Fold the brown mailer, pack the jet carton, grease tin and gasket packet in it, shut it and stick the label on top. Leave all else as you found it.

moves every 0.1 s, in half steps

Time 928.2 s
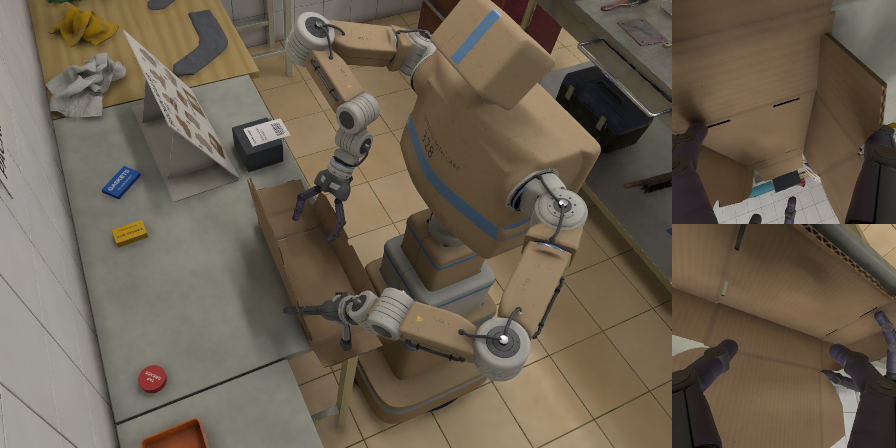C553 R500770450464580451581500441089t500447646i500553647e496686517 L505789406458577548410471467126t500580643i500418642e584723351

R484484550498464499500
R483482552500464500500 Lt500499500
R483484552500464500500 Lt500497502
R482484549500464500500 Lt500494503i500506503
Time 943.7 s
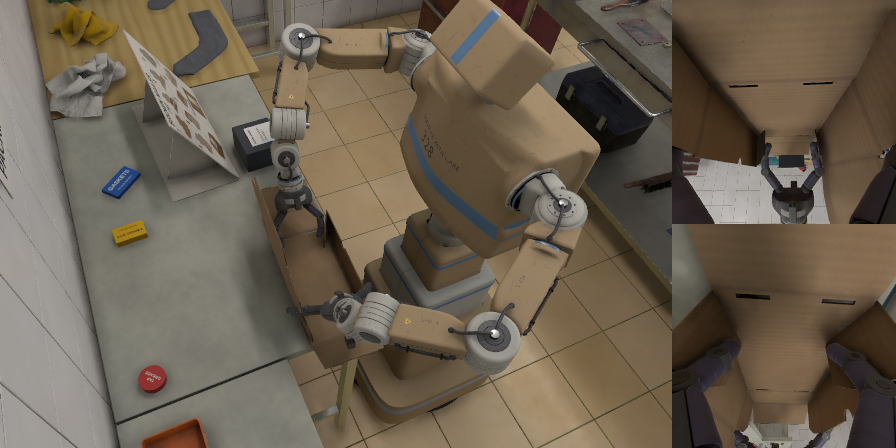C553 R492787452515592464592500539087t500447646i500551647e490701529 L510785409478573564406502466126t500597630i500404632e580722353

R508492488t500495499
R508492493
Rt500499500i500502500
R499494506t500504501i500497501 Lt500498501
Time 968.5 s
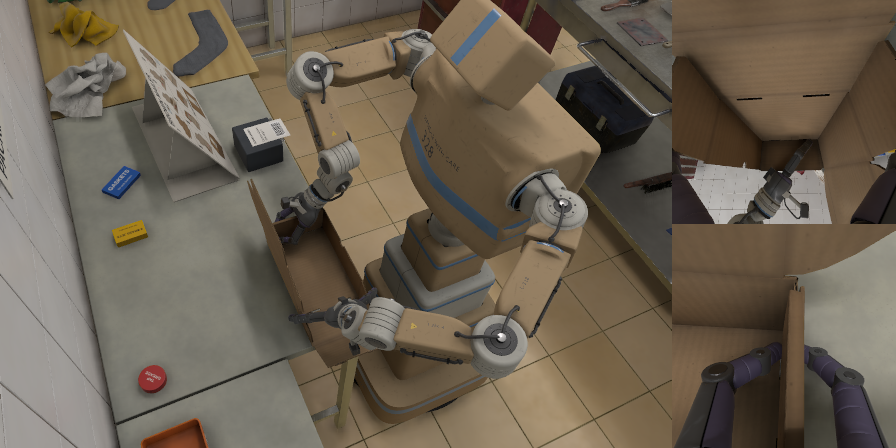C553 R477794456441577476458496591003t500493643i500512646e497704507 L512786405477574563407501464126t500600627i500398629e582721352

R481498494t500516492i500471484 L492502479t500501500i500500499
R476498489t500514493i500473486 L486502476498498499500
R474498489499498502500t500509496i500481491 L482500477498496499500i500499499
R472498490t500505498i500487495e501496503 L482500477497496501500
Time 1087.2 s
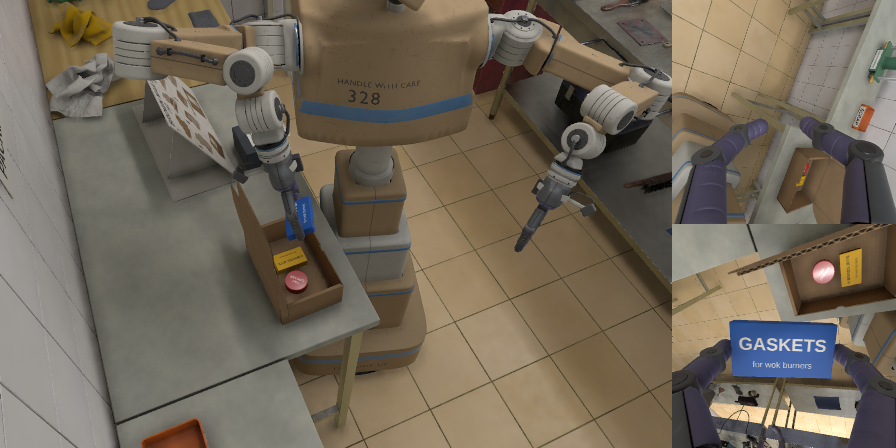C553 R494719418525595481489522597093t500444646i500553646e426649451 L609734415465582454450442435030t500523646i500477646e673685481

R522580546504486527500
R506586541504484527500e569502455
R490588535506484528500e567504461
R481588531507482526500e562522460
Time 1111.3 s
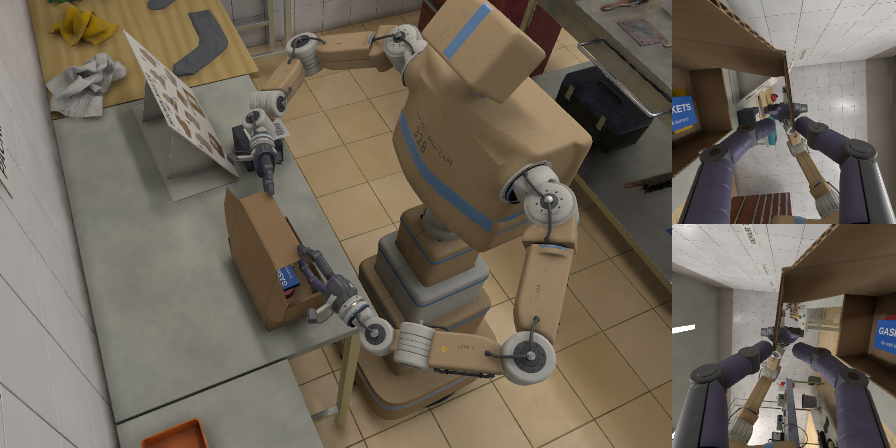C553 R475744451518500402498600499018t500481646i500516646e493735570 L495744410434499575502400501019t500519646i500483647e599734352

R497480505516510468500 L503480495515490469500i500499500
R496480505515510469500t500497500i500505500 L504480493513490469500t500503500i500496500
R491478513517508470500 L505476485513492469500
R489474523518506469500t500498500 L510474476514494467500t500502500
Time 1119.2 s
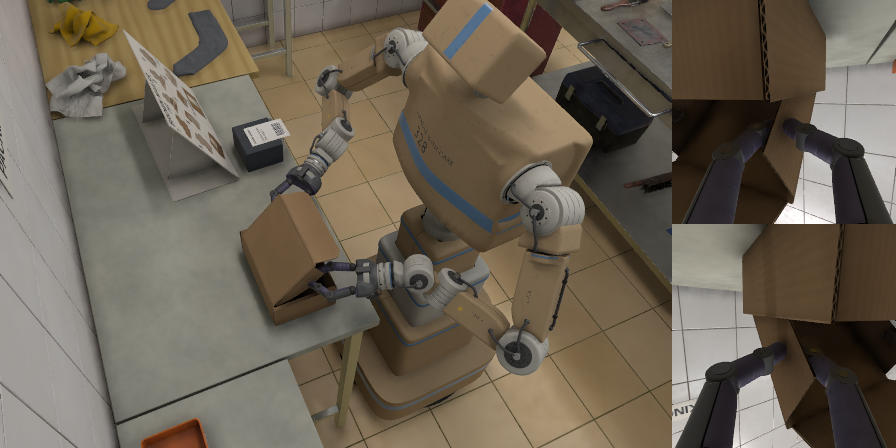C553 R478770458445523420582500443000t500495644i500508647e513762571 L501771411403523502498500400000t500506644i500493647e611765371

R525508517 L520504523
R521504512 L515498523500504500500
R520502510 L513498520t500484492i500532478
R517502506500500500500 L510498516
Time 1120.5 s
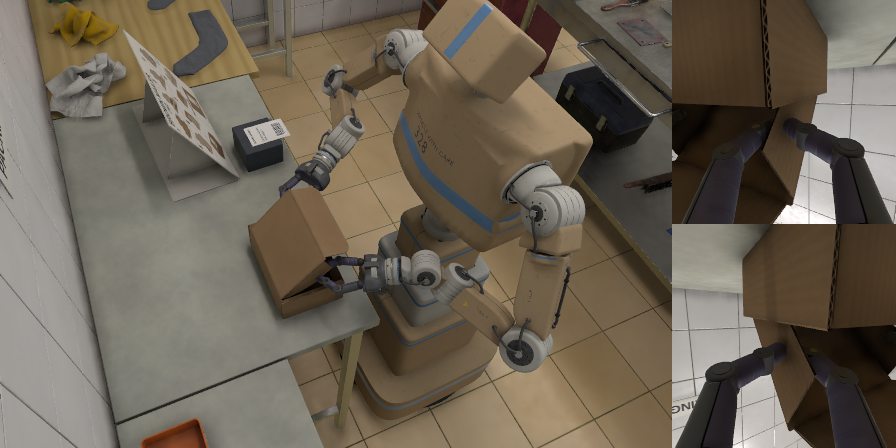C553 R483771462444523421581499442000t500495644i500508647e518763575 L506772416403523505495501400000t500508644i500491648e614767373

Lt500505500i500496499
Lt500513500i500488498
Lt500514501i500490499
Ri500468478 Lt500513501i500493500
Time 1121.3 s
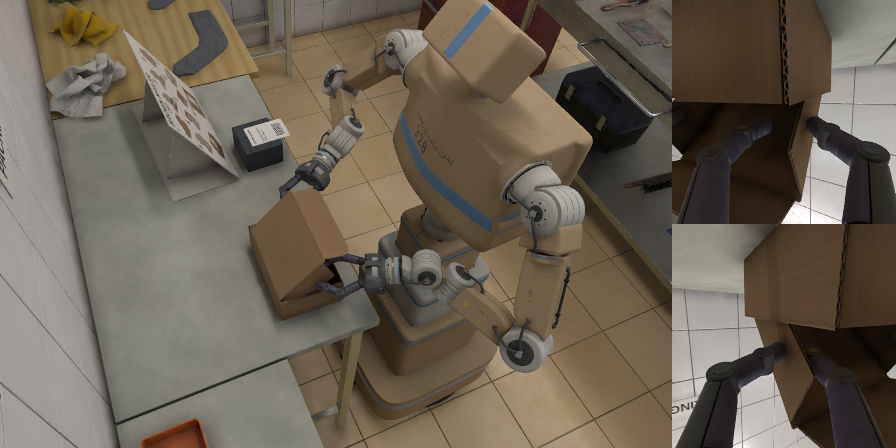C553 R483771462444523421581499442000t500495644i500508647e518763575 L506772416403523505495500400032t500529646i500481647e615767373

L540500504t500507500i500489500
L542496501498502499500t500517500i500478500
L537494498498506495500t500513500
Rt500514494 L526488488497514487500
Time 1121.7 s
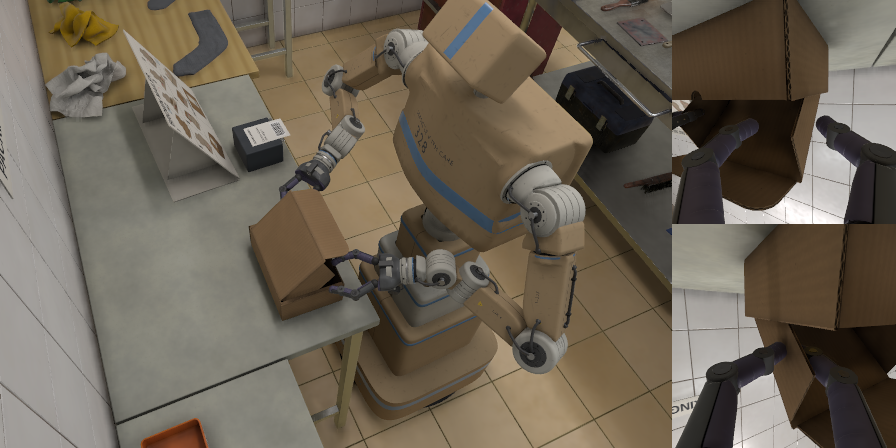C553 R483771462444523421582499442000t500495644i500508647e518763575 L515772417403525507492500400061t500542646i500464647e621766371

L513480478495522482500
L508478470494526477500
L509480464493526474500
L510482461492526471500i500499500
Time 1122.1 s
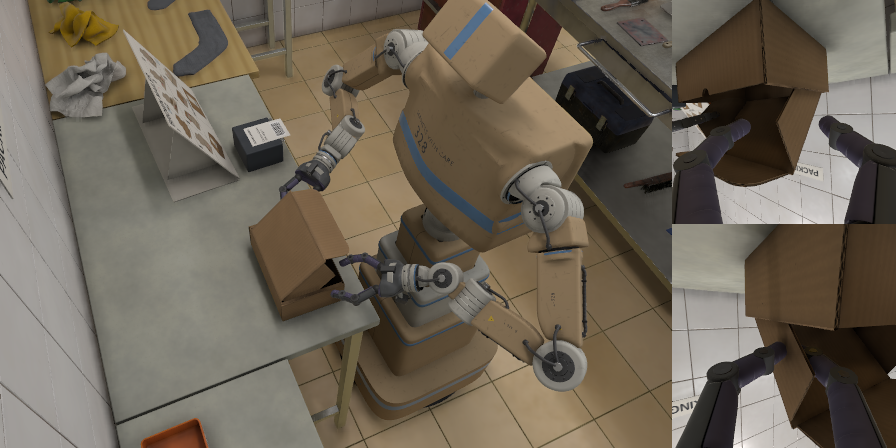C553 R483771462444523421582499442000t500495644i500509647e518763575 L517768411411539522475497403067t500542646i500459647e618740351

Ri500467477 L511484463492526471500
L510482462494526472500
L506478465494528472500
L500476478498530477500
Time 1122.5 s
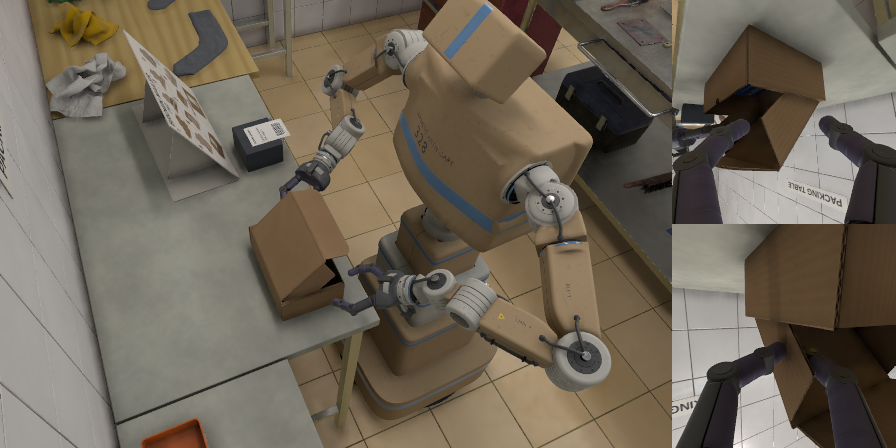C553 R483771462444523421582499442000t500495644i500508647e518764575 L519765404426557536456499410068t500542646i500459647e616723346

L494476490502534479500
L488476501504534482500
L486474506506534487500
L485474508508534488500
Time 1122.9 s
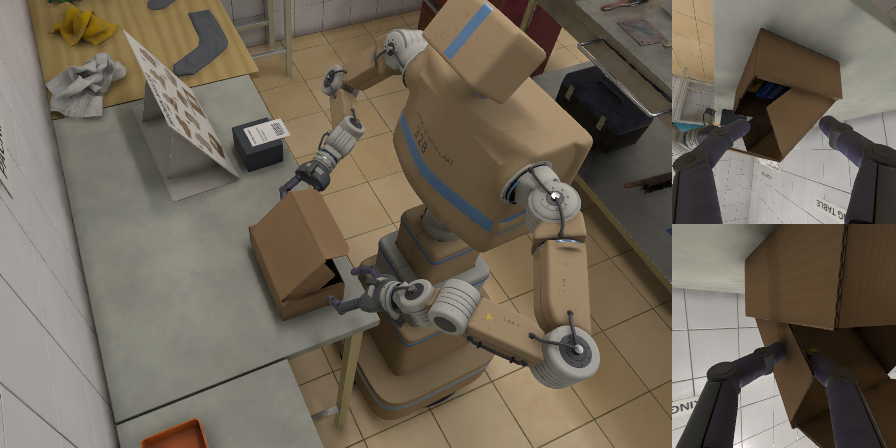C553 R483771462444523421582499442000t500495644i500508647e518764575 L518761403443564552438508422068t500542646i500459647e607719346

L485474508509534487500
L485476508507534486500
L485474508506534487500
Rt500513494i500466476 L487476509506532487500
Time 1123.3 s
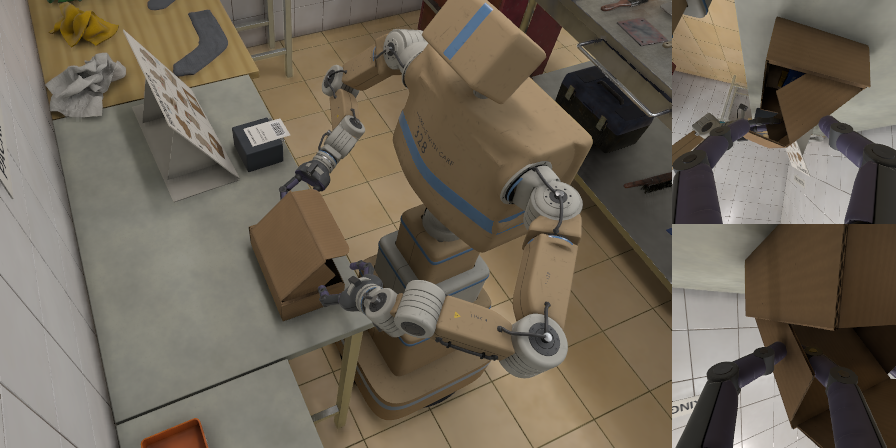C553 R483771462444523421582499442000t500495644i500509647e518764575 L514755405468564570419520444068t500542646i500459647e592714349

L487478509506530487500e420450536
L489482508504524491500e434454534
Re492496498 L494486504503514495500e458466526
L499492502501506498500
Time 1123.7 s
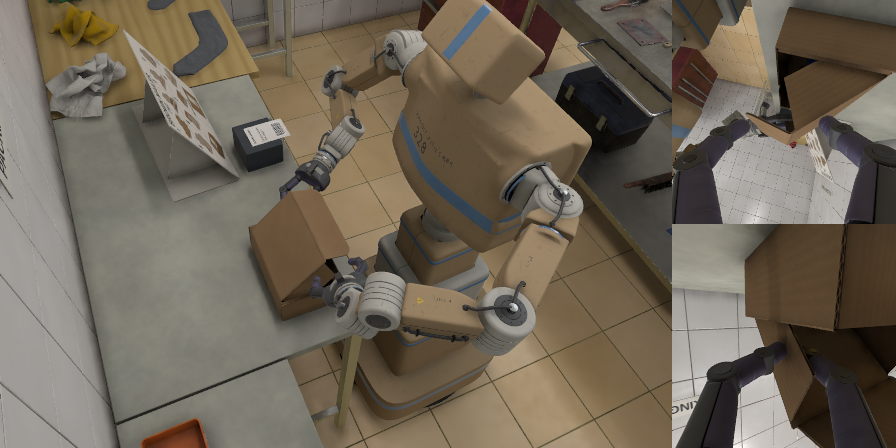C553 R483771462444523420582499442000t500495644i500508647e518764575 L512752406486563576413528460068t500542646i500459647e579705356

L502496501500502500500
hold
hold
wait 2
L497498516
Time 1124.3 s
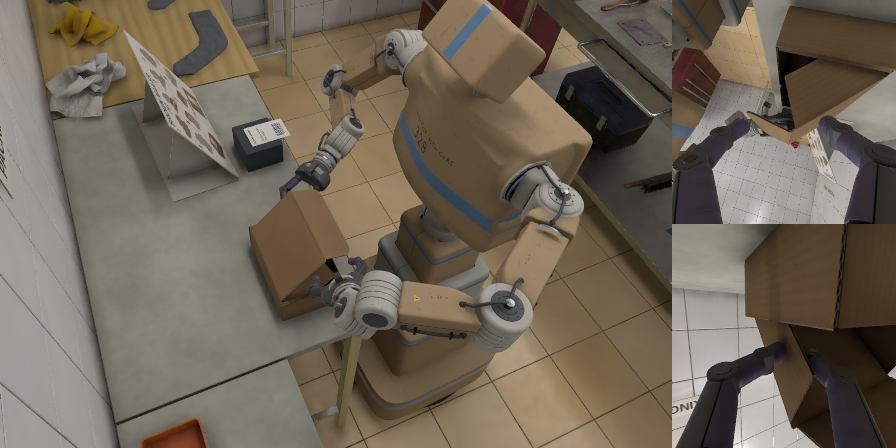C553 R483771462444523420582499442000t500495644i500508647e518763575 L512751406486563577412528461068t500542646i500459647e578704356

L489498530
Rt500512495i500466475 L484498541
L480498550
L480498555499502502500
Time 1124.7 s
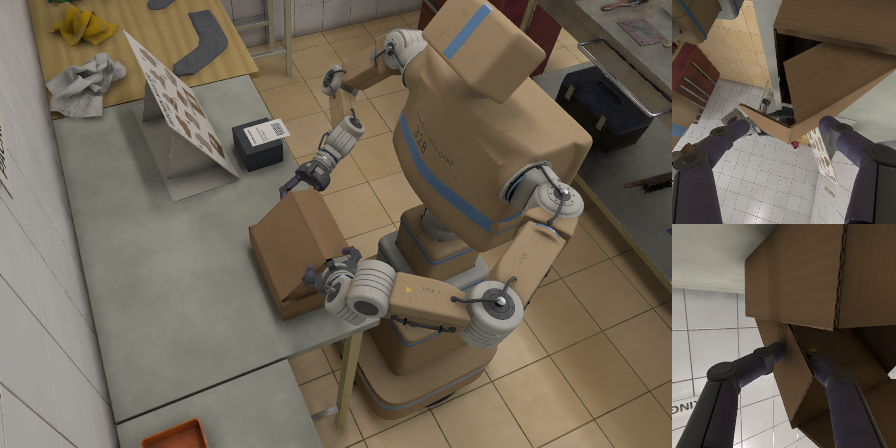C553 R483771462444523420582499442000t500495645i500508647e518763575 L508752414487563577412528461068t500542646i500459647e574706359

L481498553i500501500
L484500546499500502500t500494499i500509499
L487502540497500505500t500497500i500503500
L497508525496500507500t500491499i500512499
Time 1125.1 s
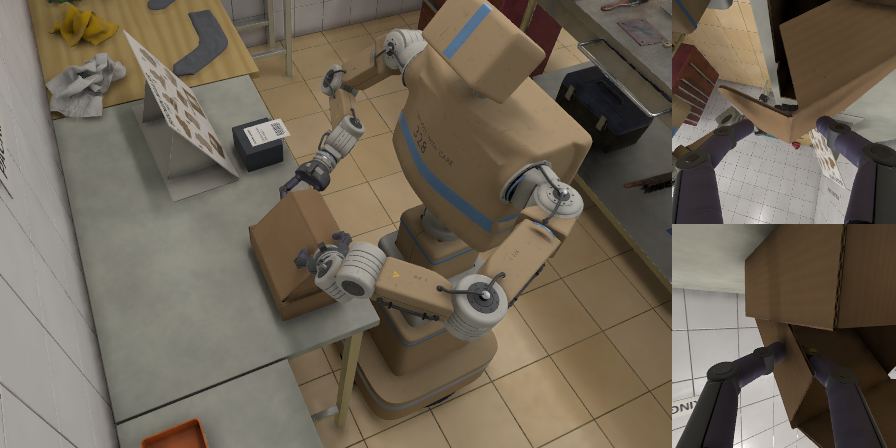C553 R483771462444523420582499442000t500495645i500508647e518763575 L504752425486564576411526462059t500539646i500463646e570707363

Rt500509496i500472482 L506510510496500507500t500500501i500498500
Rt500503499i500490495 L506504501t500501500
Rt500499500i500501500 L504500500499500502500t500503500
Rt500497500i500503500 Lt500502500
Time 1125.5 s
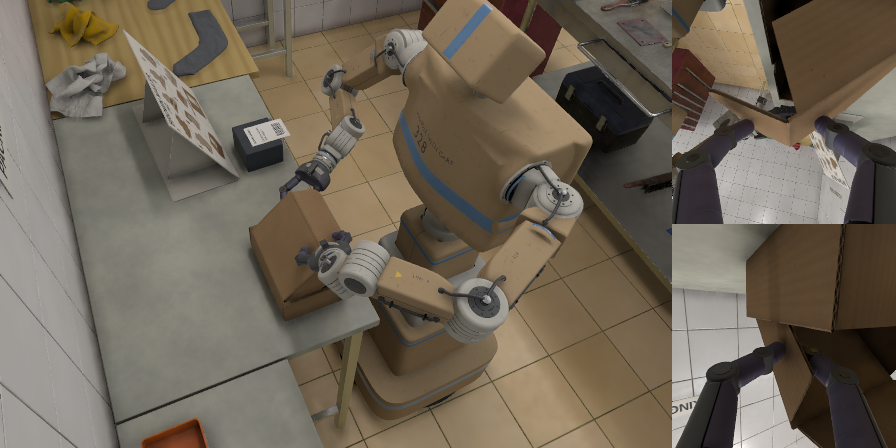C553 R483771462444523420582500442000t500494645i500509647e518763575 L504754426484564575410522462059t500538646i500463646e571709362

Rt500495500i500504500
Rt500487501i500510499
Ri500509499
Rt500493501i500505500 Li500500501
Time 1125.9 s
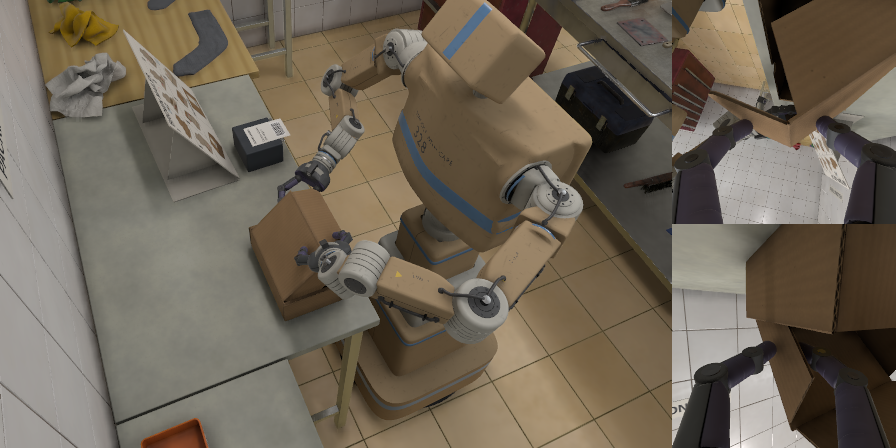C553 R483772462444523420582500443019t500482646i500518647e518763575 L504754426484564575410522462061t500540646i500462646e571709362

Ri500501500
Lt500499500
hold
R505498503
R510498507
R520498514
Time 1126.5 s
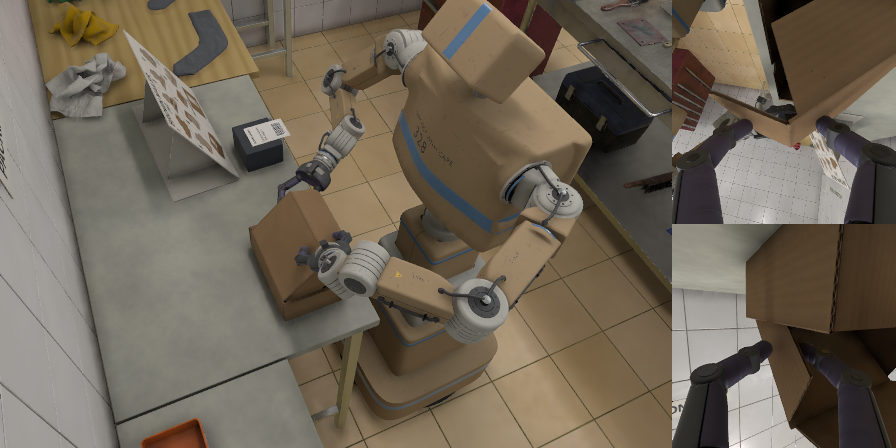C553 R484772463444523420582500443022t500481646i500519647e518763575 L504754426484564575410522462062t500539646i500461647e571709362

R529498523t500495500i500505500
R533498527502498501500 Li500501499
R530498530504496500500
R513492529510492498500
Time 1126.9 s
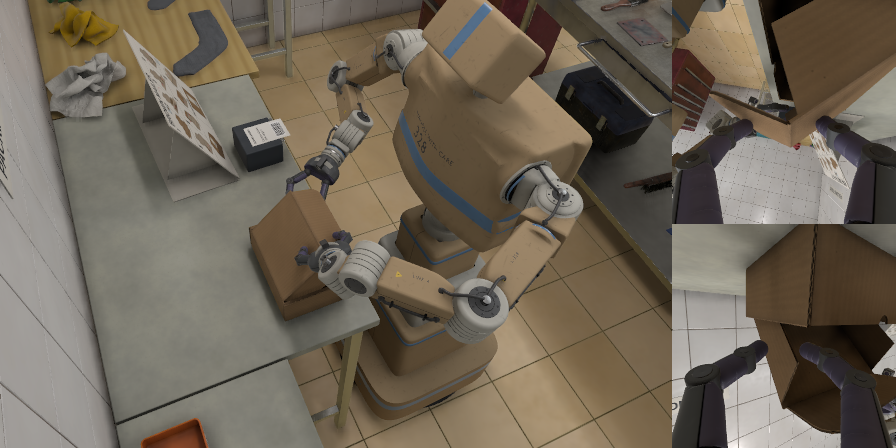C553 R490772468446524420583501444031t500476646i500523647e522762581 L504754426484564575410522462061t500539646i500462646e571709362

R497486525516486499500 Lt500499499
R486482524523480498500
R484482528528476498500
R481484533529478496500 Lt500499500i500500501
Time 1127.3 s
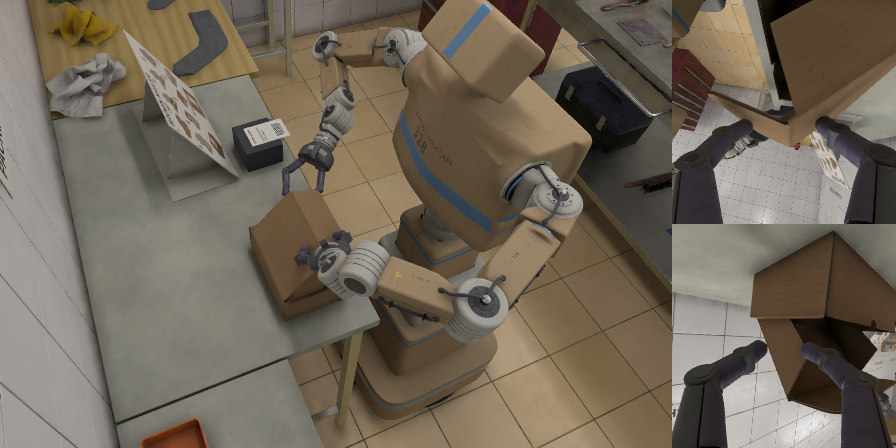C553 R488769474457537418590508456032t500476646i500524647e509742589 L504754426484564575410522462061t500539645i500462646e571709362

R480484532529478496500
R479486525529476496500
R477490515527474495500
R479494498522472495500 Lt500500501
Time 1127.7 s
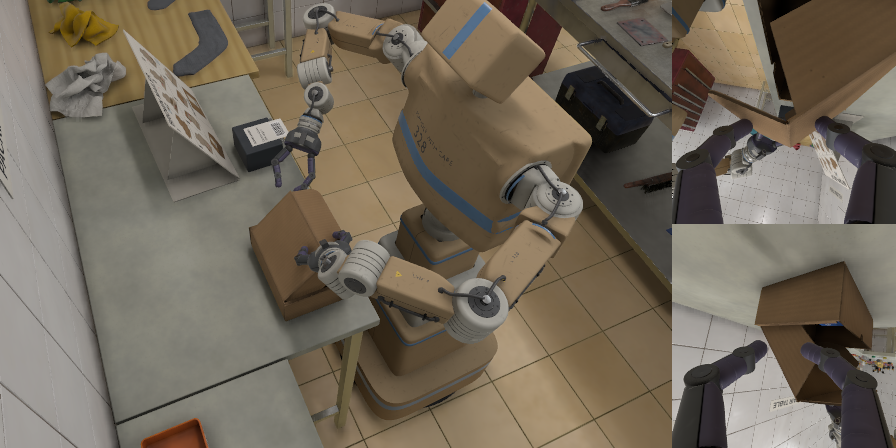C553 R483767479472554421596513475032t500476646i500524647e503725591 L504754426484565575410522462061t500538646i500461647e571709362

R480498481519470494500
R477500473516468495500
R477502469516468495500
R480502468516468495500
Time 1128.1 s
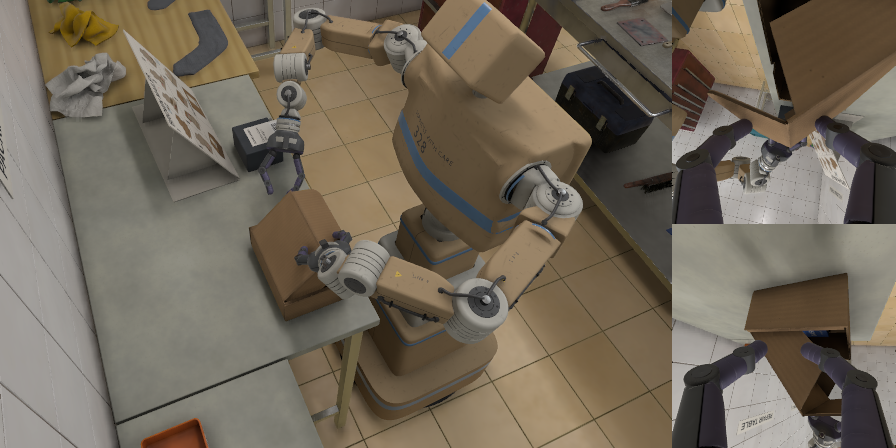C553 R478768474493565424599511499032t500476646i500524647e495724581 L504754426484565575410522462061t500539646i500461647e571709362

R482500469514468494500
R481500471513468495500 Li500501499
R481502471513470495500e465472418
R481502471513470495500 Li500502499
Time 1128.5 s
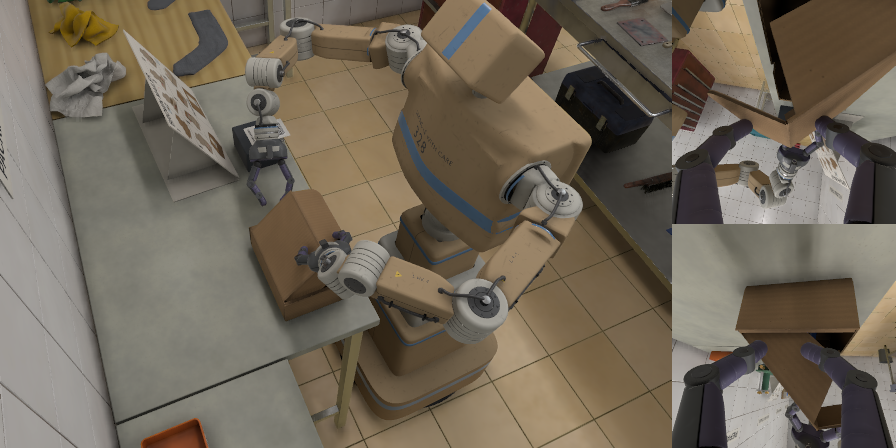C553 R474769469511571431598506521032t500476646i500524647e487720565 L504754426484565575410522462061t500539646i500461647e571709362

R483502471513474497500 Li500501500
R491506473510482498500 Lt500500499
R500512478507490499500
R505518480 Lt500501499
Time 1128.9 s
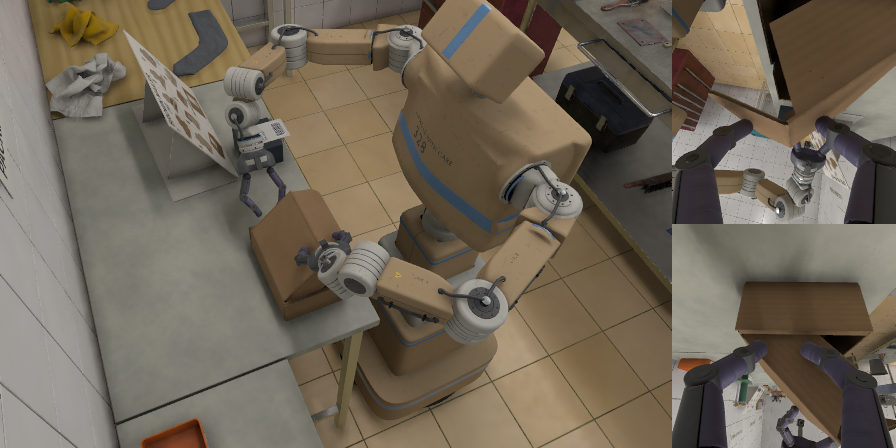C553 R472771463525576440592500539032t500476646i500524647e483715550 L504754426484564575410522462061t500539646i500462646e571709362

R508520484500498500500
R506518492
R504516497 L504500502499500502500t500500501i500500501
L504500502497500505500t500499501
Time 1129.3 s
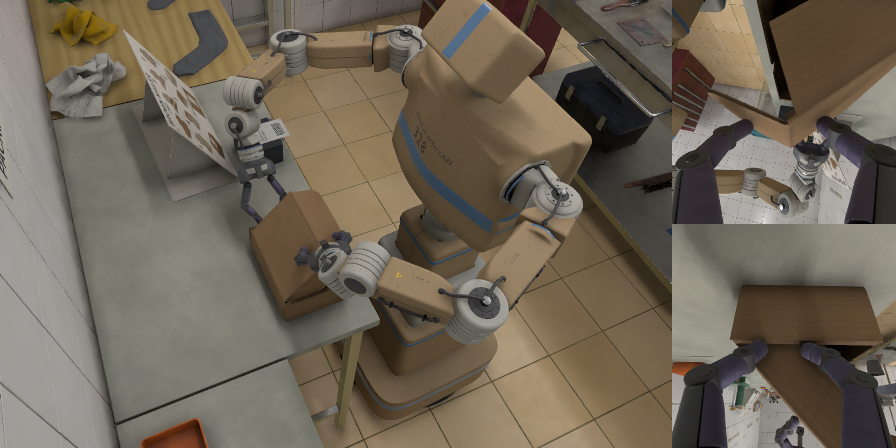C553 R472775460526576441591500540031t500476646i500524646e483717548 L504754426484565575410522462061t500540645i500462646e571709361

R504508502 L504504502495500511500
L505510503491500518500
L509512504489500523500i500501500
L510514503486500529500t500494499i500510498
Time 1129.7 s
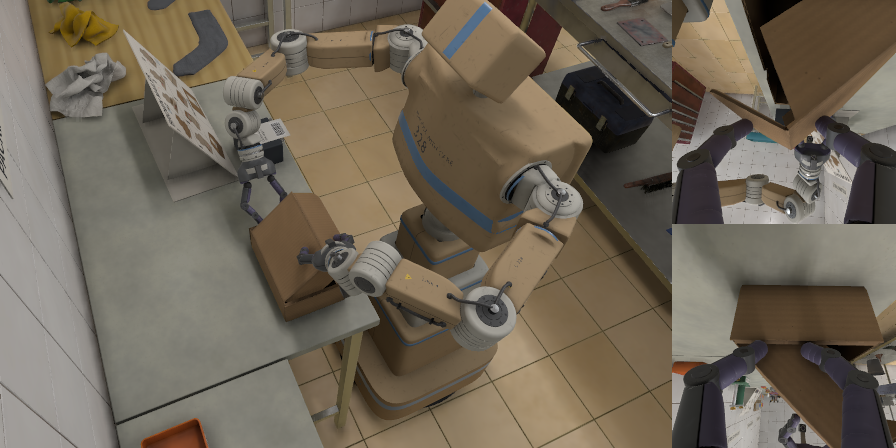C553 R472775460526576441592500540031t500476646i500524646e483717548 L505756426476567571408508461061t500539646i500462647e575711358

Rt500499500 L510514503487500531500
L508516502489500532500t500493499i500509498
L508516502489500532500t500493499i500508499
Ri500500501 L505516503489500532500t500493499
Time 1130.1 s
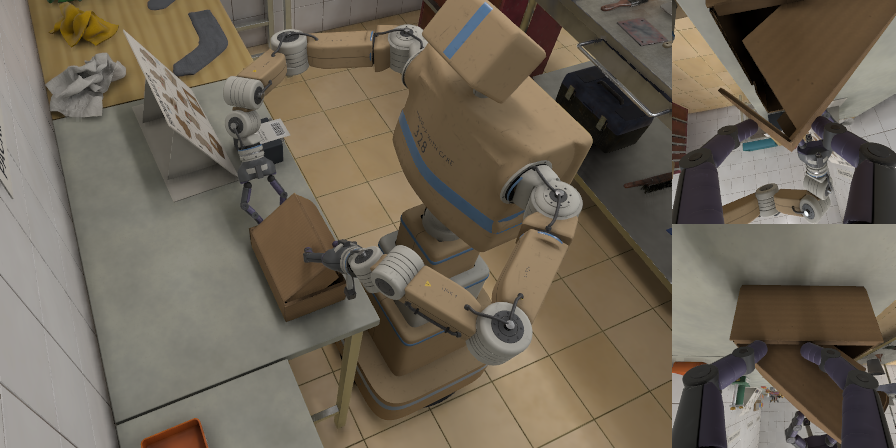C553 R472775460526576441592499540032t500475646i500524646e483717548 L506760426459565564410482461051t500534646i500467646e582716354

L504516502490502533500i500508499
Rt500504499i500495499 L504514500492502534500
Rt500507498i500490497 L503514499493502532500t500495500i500508499
L503514499494502530500t500495500
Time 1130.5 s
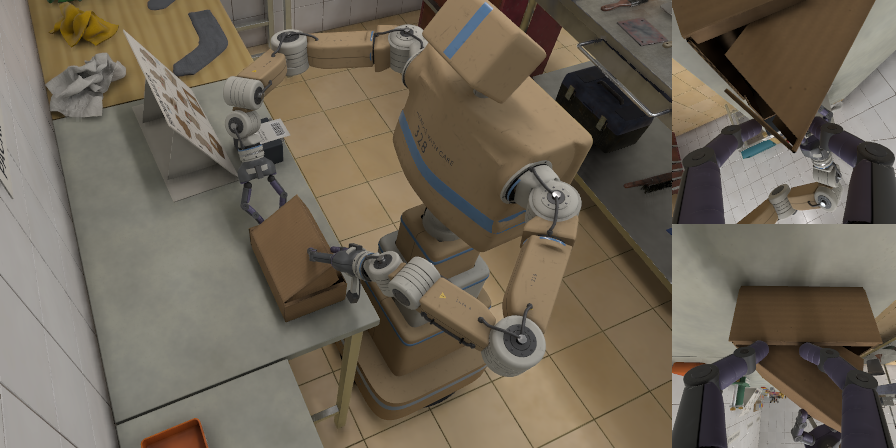C553 R472775460526576441592499540029t500477645i500523645e483718547 L506762427447559561416461464044t500531645i500471646e590723352

Ri500494499 L502514501495504529500t500495500
Rt500495502i500508503 L500510500496502522500t500495499i500507499
Rt500494503i500509503 L500506500497502516500t500494499i500508499
Rt500493503 Lt500494499i500510499
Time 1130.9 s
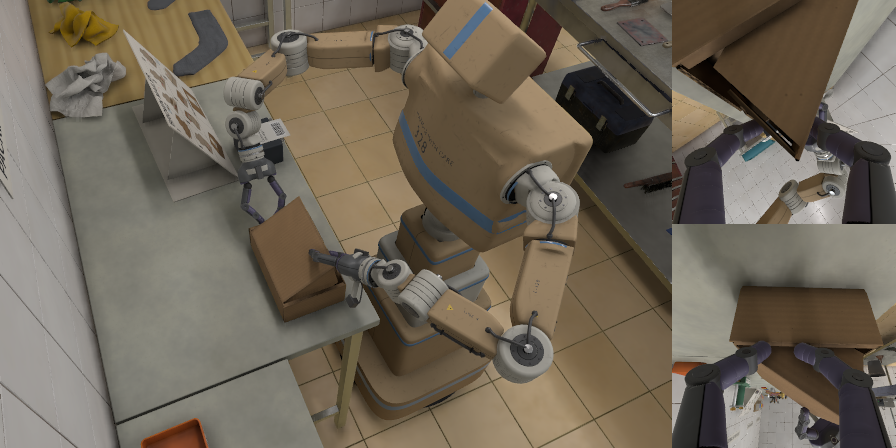C553 R472775460526576441592500540021t500479644i500517645e483718548 L506765426438550560424444467040t500529645i500473645e595728351

Rt500493502i500507502 Li500509499
Rt500493502i500507502 Lt500496499i500505499
Rt500492502 Lt500497500i500503500
Ri500507502 L501500503501500503500t500498500i500501500
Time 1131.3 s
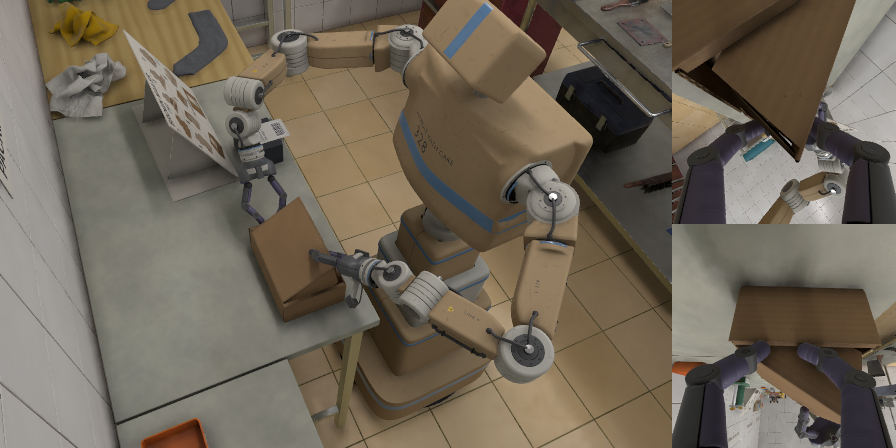C553 R472775460526576441592500540027t500478645i500521646e483718548 L506765426437549560425443468038t500528646i500474646e595728351

Rt500492502i500507502 L506506501499500506500t500499500i500500501
Rt500492502i500507502 L511512501500498509500
Ri500507502 L512518503500498509500t500499500
L512520503498500504500t500499500i500501500
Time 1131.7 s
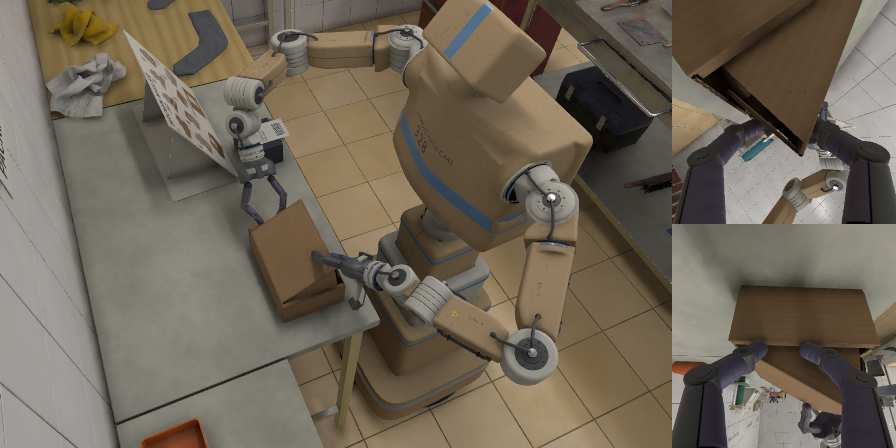C553 R472775460526576441591500540031t500475646i500524646e483718548 L508768426434546560428439467041t500529646i500472647e599731351

L509514504500498491500
L506506505503496479500t500499500i500501500
Ri500506502 L506500505505496471500i500499500
L505496504508496466500t500499500i500499500
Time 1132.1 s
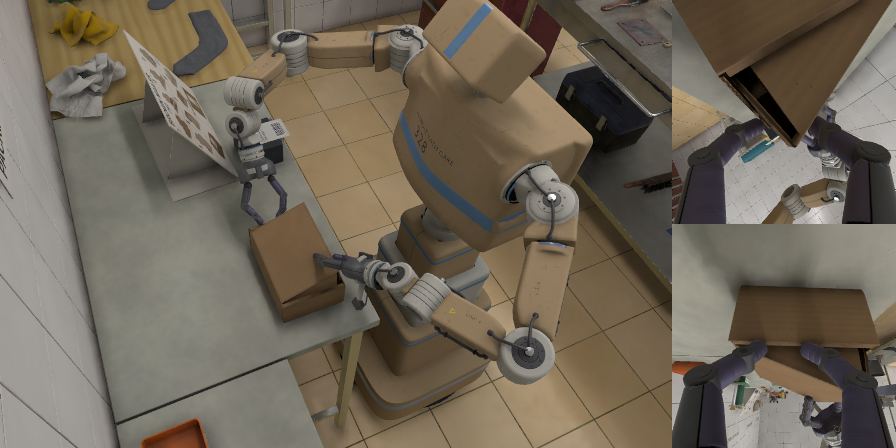C553 R472775460526576441591500540032t500475646i500524646e483717548 L509770427438551559423447465042t500531646i500473647e596729351

L503496504509496464500
L502496501507498463500
L502498501509500464500e460468509
L502500501510498465500i500502499
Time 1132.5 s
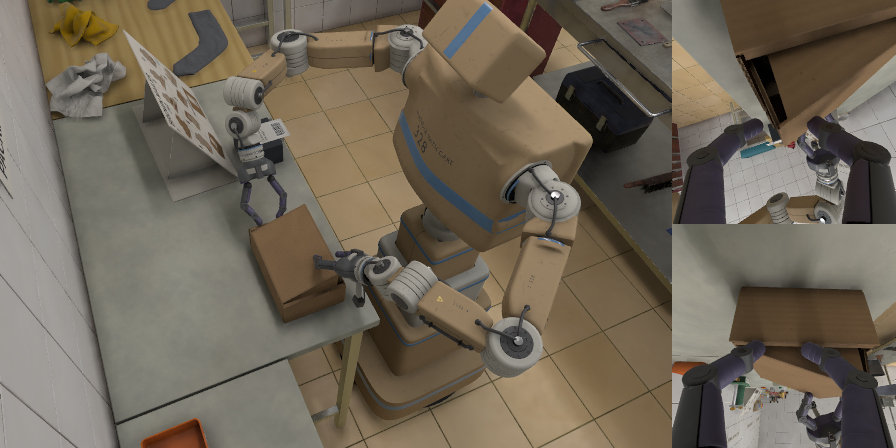C553 R472775460526576441592500540034t500473647i500525647e483717548 L510769427452562561413471461043t500531646i500472647e588723352

L499500502510498465500t500493498i500510497
Rt500497501i500505501 L499502502512500466500t500492498i500511497
Rt500498501 L502506501514502467500t500492498i500510498
Rt500502500i500504501 L500510500512500470500t500492498i500508498
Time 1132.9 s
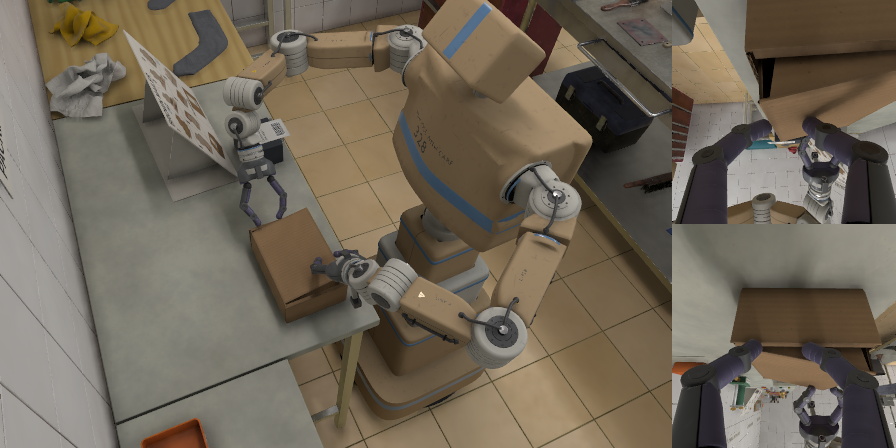C553 R472775460526576441592500540038t500470647i500526647e483717548 L510771427471567568409502459027t500525645i500482644e581721356

Rt500503499 L498516499t500492498i500508498
Rt500503499i500503501 L498524499499500502500t500492499i500508498
Rt500503499 L496524498494500513500t500493499i500508498
R504502502t500499499i500506501 L496516498492500516500t500493499i500508498
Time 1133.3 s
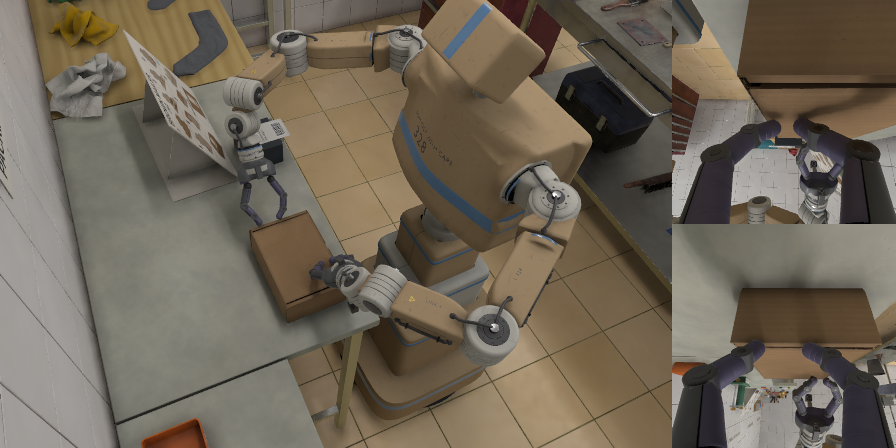C553 R472775460526576441592499540035t500474647i500525647e483718548 L509775427472567569409504459009t500516643i500491642e580723357

R504490502 L498506499495500511500t500493499i500508498
R502474505 L502496496t500506504i500488505
R496450518i500501500 L506476487498500504500t500510504
R491438531501502498500t500504500i500494499 L506456474t500511504
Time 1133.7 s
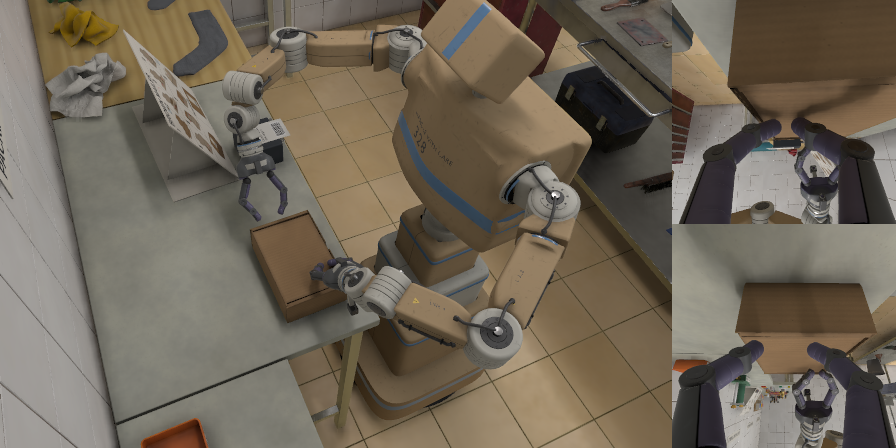C553 R471770461526576441592500540042t500472646i500531647e483715549 L509774425468567567409498459015t500518646i500487645e582722355

R494450535499510488500 L491454460495500497500t500503500
R498468532497516479500t500504500i500494499 L468460451491500496500t500499499
R499484529495520473500t500504500i500495500 L449468446488500492500
R502494523494520471500i500495500 L441474444487500491500
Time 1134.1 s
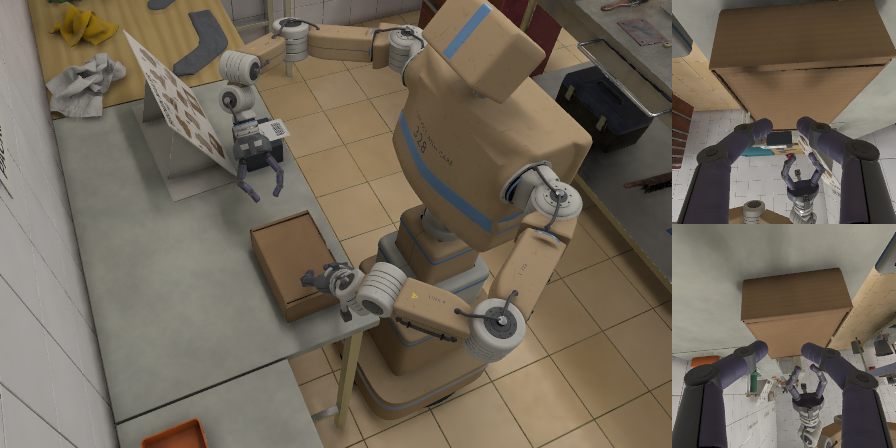C553 R470762468529572437595488530030t500477646i500524646e484713556 L503766415470572563409499459023t500520646i500481647e577714357

R506498521494520471500t500505499i500493498 L451478454488500492500t500499500
R506498519494522471500t500501500i500498500 L470486470491500496500
R508498520494522471500t500506498i500491497 L489492486
R508498520496520471500t500499501i500501501 L499496497
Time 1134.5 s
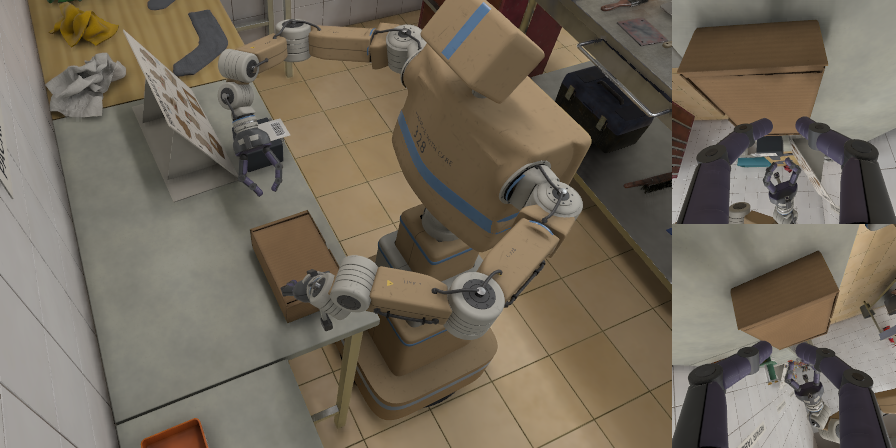C553 R471762472533562429593467515020t500481645i500518646e486719563 L495764407474576559409500459022t500519646i500481647e569706363

R506498519496520471500
R506500519494522471500
R506498519494522471500
R506498519494520471500
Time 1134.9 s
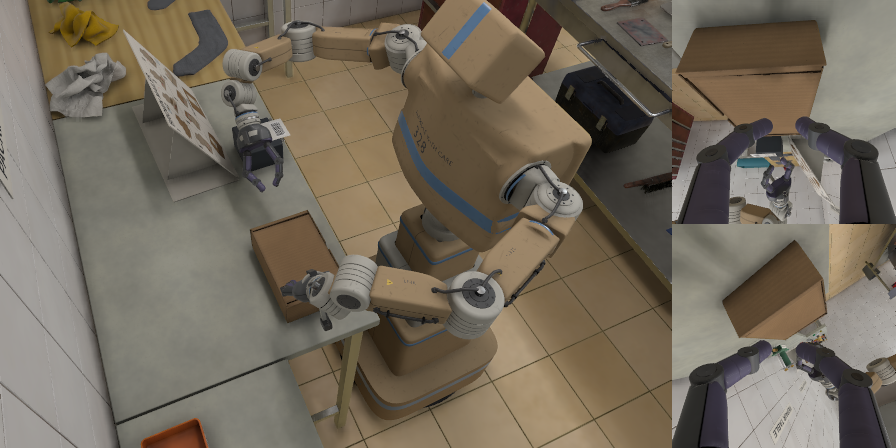C553 R471762476534552421585447502023t500480646i500519646e489724570 L495764407474577559409500459022t500519646i500481647e569706363

R509498518496520471500
R509498518496522471500
R506498519494520472500
R506498519494520472500
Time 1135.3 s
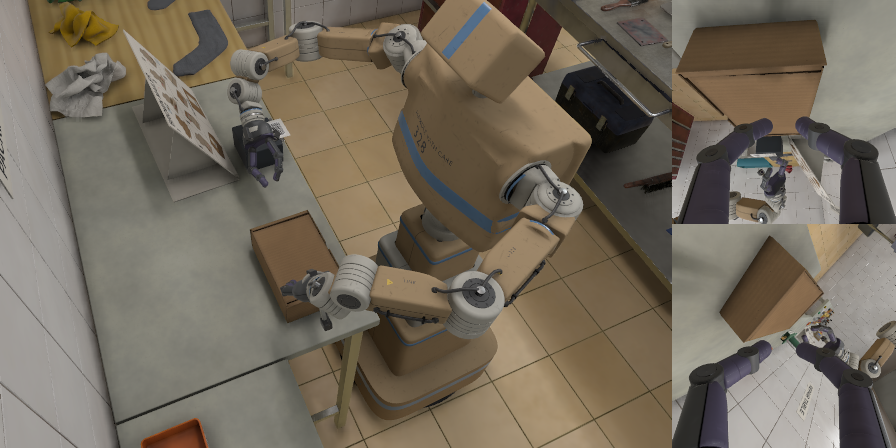C553 R472762480531542415571430491023t500480646i500520647e494729577 L495764407473577559409500459022t500519646i500481647e569706363

R509498518494522471500
R509498518494522471500
R506498519496520471500
R506498519496520471500
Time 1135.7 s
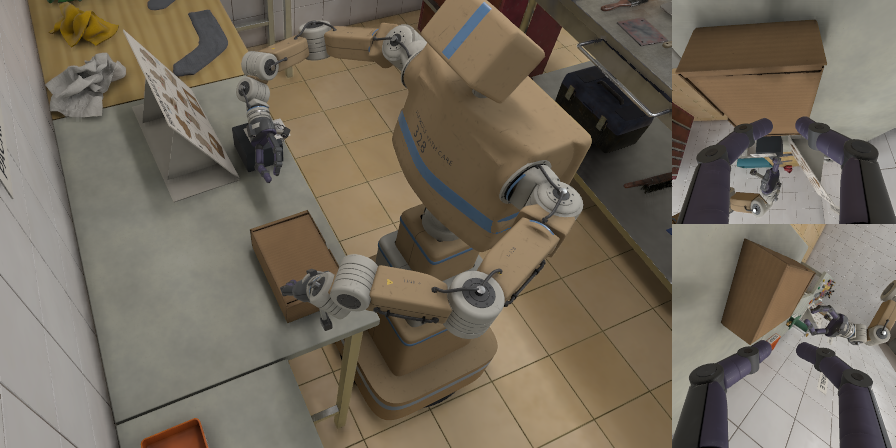C553 R473762484525533409551416484023t500480646i500520647e501733585 L495764407473577559409500459022t500519646i500481647e569706363

R507498517494522472500
R509498518494522471500
R509496518494520471500
R508496515494520472500
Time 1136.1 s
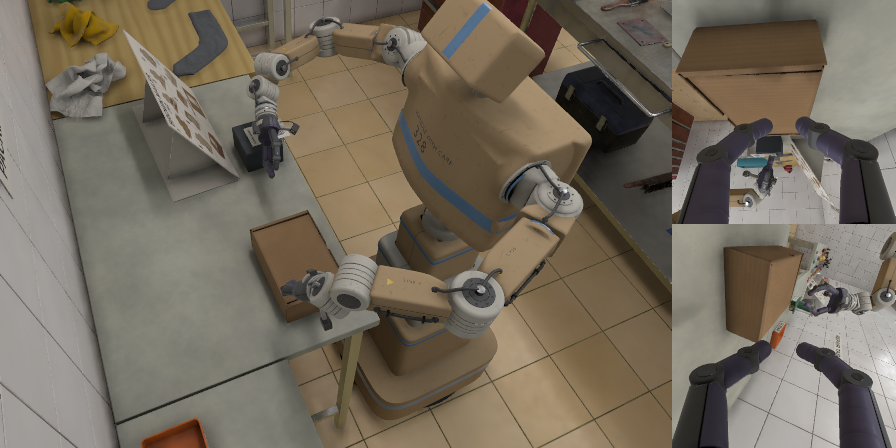C553 R474762488516524404528406481023t500480646i500520647e508735592 L495764407473577559409500459022t500519646i500481647e569706363

R508498515495522473500
R509498518496522471500
R509496518494522471500
R510496516494522471500
